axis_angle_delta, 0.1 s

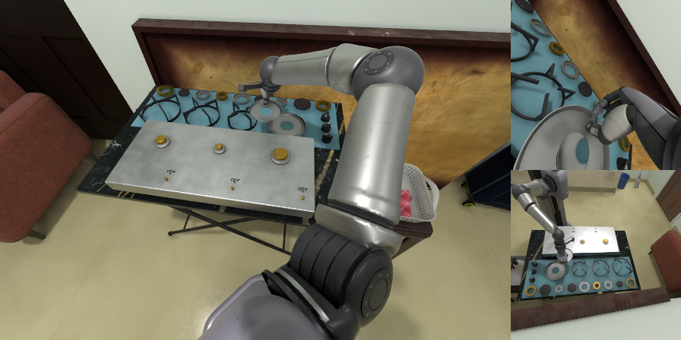R 556 -473 840, 4 -3 -100, 74 -67 5, 0, tips 14 34 91, 16 45 92, 6 38 53, -8 35 47. Base. Head -40 55. Camera 106 -49 1294, 44 -37 -82, -64 -77 0

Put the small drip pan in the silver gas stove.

position: 0.0 6.4 0.5; rotation: 0.64 0.77 0.01 2.0; gripper: 0.1; thumb: 0.4 1.9 -1.5; index: 0.5 -1.9 -1.6; middle: 0.0 0.0 0.1; ring: 0.0 0.0 0.0
base: 0.0 0.0 0.0
head: 0.1 0.0
